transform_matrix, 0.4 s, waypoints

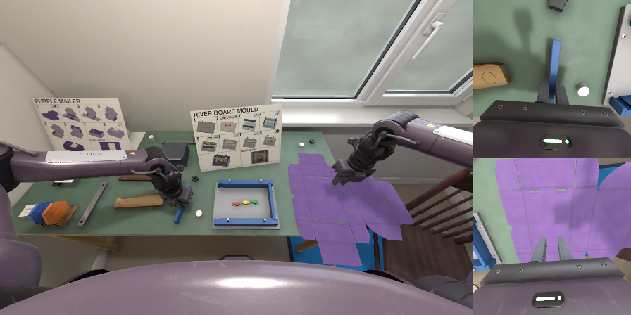R 438 -408 133, 0 0 -100, -1 -100 0, 22. L 386 227 39, 0 0 -100, -20 -98 0, 11. Base. Head 0 52. Camera 131 -1 689, 61 0 -79, 0 -100 0
right matrix: 1.000 -0.010 0.003 0.438 -0.010 -1.000 0.000 -0.408 0.003 0.000 -1.000 0.133; gripper: 0.022
left matrix: 0.980 -0.199 -0.002 0.386 -0.199 -0.980 0.003 0.227 -0.002 -0.002 -1.000 0.039; gripper: 0.011
base: 0.000 0.000 0.000
head: 0.001 0.909

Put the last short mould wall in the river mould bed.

right matrix: 1.000 -0.011 -0.001 0.438 -0.011 -1.000 0.000 -0.408 -0.001 0.000 -1.000 0.133
left matrix: 0.983 -0.186 0.003 0.390 -0.186 -0.983 0.000 0.174 0.003 -0.001 -1.000 0.094; gripper: 0.000
base: 0.001 0.000 0.000
